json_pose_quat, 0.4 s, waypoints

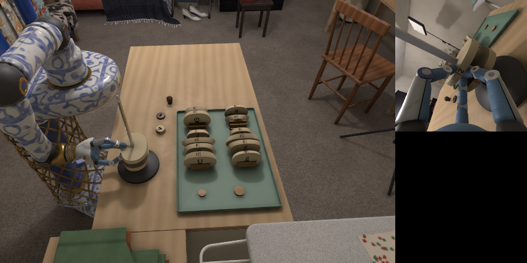R 269 -290 105, 100 2 -1, -1 0 -100, 8, tips 0 -17 144, 6 8 140, -6 8 141. Base. Camera 475 -846 803, 5 66 -75, 100 -8 0
{"arm": {"position": [0.269, -0.290, 0.105], "rotation": [0.503, -0.506, 0.496, -0.494], "gripper": 0.008, "thumb": [0.000, -0.017, 0.144], "index": [0.006, 0.008, 0.140], "middle": [-0.006, 0.008, 0.141]}, "base": [0.000, 0.000, 0.000]}

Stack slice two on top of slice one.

{"arm": {"position": [0.269, -0.290, 0.104], "rotation": [0.502, -0.507, 0.498, -0.493], "gripper": 0.001, "thumb": [0.000, -0.002, 0.137], "index": [-0.006, -0.002, 0.131], "middle": [0.007, -0.002, 0.131]}}
